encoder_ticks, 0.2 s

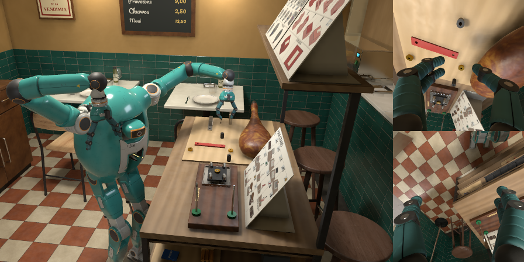R joints 15 130 23 113 137 -94 -53, 301 -321 1194, 0 0 -100, 0 100 0, 126, tips 0 -75 146, 12 74 147, -12 74 147. L joints 70 107 -56 96 -63 83 52, 402 477 1056, 9 -19 -98, 75 66 -6, 48, tips 0 33 146, 12 -32 147, -12 -32 147. Torso joints 473. Base. Camera 1251 -1047 1767, -52 74 -42, 82 58 1
2220,3529,2310,3339,3604,976,1443,126,0,-75,146,12,74,147,-12,74,147,2845,3270,1410,3145,1330,2997,2634,48,0,33,146,12,-32,147,-12,-32,147,473,0,0,2048

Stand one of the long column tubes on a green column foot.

2219,3529,2310,3338,3604,976,1442,126,0,-75,146,12,74,147,-12,74,147,2812,3313,1394,3093,1337,3006,2540,48,0,33,146,12,-31,147,-12,-32,147,473,0,0,2048
